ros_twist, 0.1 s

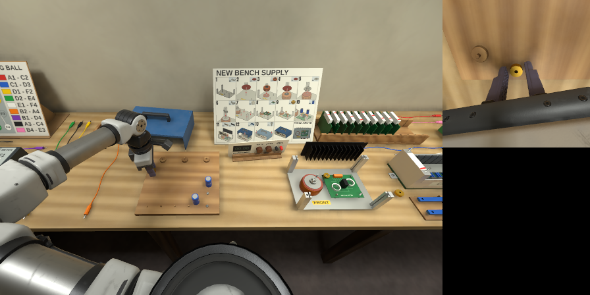R 661 252 30, 0 0 -100, -97 -23 0, 29. Base. Head 0 48. Camera 249 0 609, 67 0 -74, 0 -100 0

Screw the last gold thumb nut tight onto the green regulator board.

twist: {linear: {x: 0.000, y: 0.000, z: 0.000}, angular: {x: 0.00, y: 0.00, z: 0.00}}
gripper: {position: 0.000}
cmd_vel: {linear: {x: 0.000, y: 0.000}, angular: {z: 0.00}}
head: {pan: 0.00, tilt: 0.00}
